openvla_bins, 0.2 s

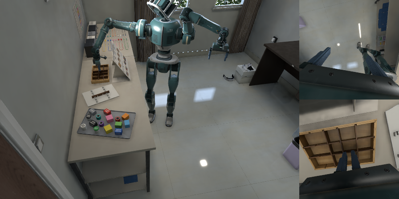R -516 -313 1929, 1 73 68, 25 66 -71, 13. L 533 -326 1480, 0 73 68, -97 -16 17, 110. Base. Camera 1984, 0 -73 -68

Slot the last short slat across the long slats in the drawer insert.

134 156 98 128 122 122 31 128 128 128 128 128 128 255 128 128 128
